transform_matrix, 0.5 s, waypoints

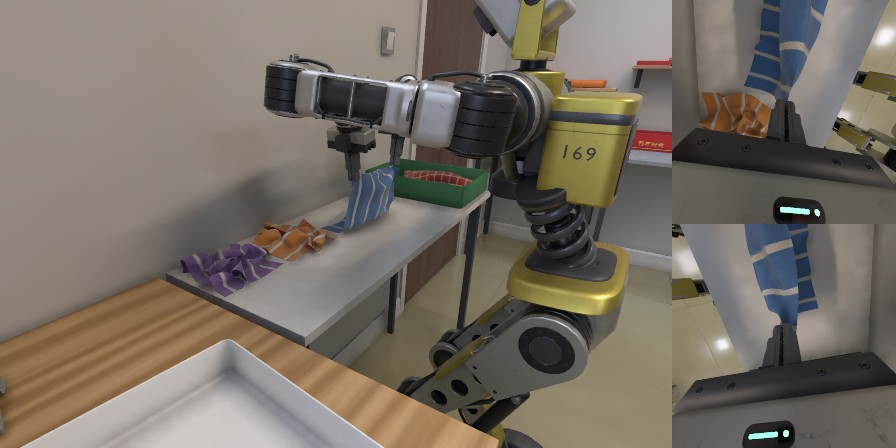R 434 -247 161, 0 18 -98, 100 4 0, 2. L 427 -28 160, 1 -17 -99, -100 -4 0, 2. Base. Camera -150 805 413, 57 -75 -35, -79 -61 1
right matrix: -0.041 0.999 -0.004 0.434 0.983 0.041 0.178 -0.247 0.178 0.004 -0.984 0.161; gripper: 0.002
left matrix: 0.038 -0.999 0.006 0.427 -0.984 -0.038 -0.172 -0.028 0.172 0.001 -0.985 0.160; gripper: 0.002
base: 0.000 0.000 0.000

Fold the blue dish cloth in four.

right matrix: -0.041 0.999 -0.006 0.388 0.983 0.041 0.179 -0.248 0.179 0.001 -0.984 0.126; gripper: 0.000
left matrix: 0.038 -0.999 0.005 0.381 -0.984 -0.038 -0.172 -0.029 0.172 0.001 -0.985 0.125; gripper: 0.000
